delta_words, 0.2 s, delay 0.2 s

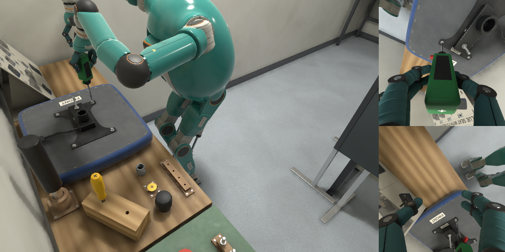R -460 534 1090, 0 100 1, 100 0 2, 75, tips 0 -47 145, 12 46 147, -12 46 146. L -389 523 883, -31 94 14, -46 -2 -89, 35, tips 0 27 145, 12 -26 146, -12 -26 146. Base. Camera 1523, 3 68 73, 100 -4 0

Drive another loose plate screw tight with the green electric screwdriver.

R right 0 open 1t500499500i500500500m500501500 L down 7 tipaway 0 close 15t500468488i500526490m500526490
